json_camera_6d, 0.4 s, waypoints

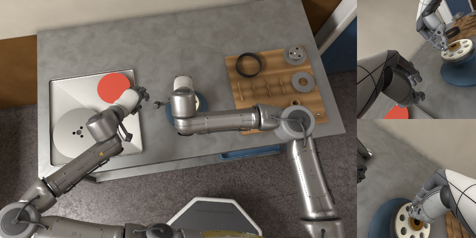R 7 -91 1098, 2 31 95, 4 -95 31, 2, tips 16 37 135, 18 62 136, 7 48 70, -11 46 61. L -140 -63 1095, 19 0 98, -48 87 10, 22, tips 15 -32 134, 25 -70 136, 6 -69 136, -11 -70 131. Base. Camera 1138, -2 -30 -95
{"right": {"position": [0.007, -0.091, 1.098], "rotation": [-0.999, -0.031, 0.031, 0.039, -0.951, 0.306], "gripper": 0.002, "thumb": [0.016, 0.037, 0.135], "index": [0.018, 0.062, 0.136], "middle": [0.007, 0.048, 0.070], "ring": [-0.011, 0.046, 0.061]}, "left": {"position": [-0.140, -0.063, 1.095], "rotation": [0.854, 0.493, -0.166, -0.483, 0.870, 0.096], "gripper": 0.022, "thumb": [0.015, -0.032, 0.134], "index": [0.025, -0.070, 0.136], "middle": [0.006, -0.069, 0.136], "ring": [-0.011, -0.070, 0.131]}, "base": [0.000, 0.000, 0.000]}

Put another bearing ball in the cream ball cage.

{"right": {"position": [0.005, -0.089, 1.112], "rotation": [-0.999, -0.033, 0.023, 0.038, -0.954, 0.296], "gripper": 0.000, "thumb": [0.017, 0.045, 0.132], "index": [0.019, 0.054, 0.133], "middle": [0.007, 0.048, 0.070], "ring": [-0.011, 0.046, 0.061]}, "left": {"position": [-0.139, -0.063, 1.095], "rotation": [0.854, 0.493, -0.166, -0.484, 0.870, 0.097], "gripper": 0.022, "thumb": [0.015, -0.031, 0.134], "index": [0.025, -0.069, 0.136], "middle": [0.006, -0.070, 0.136], "ring": [-0.011, -0.070, 0.131]}, "base": [0.000, 0.000, 0.000]}
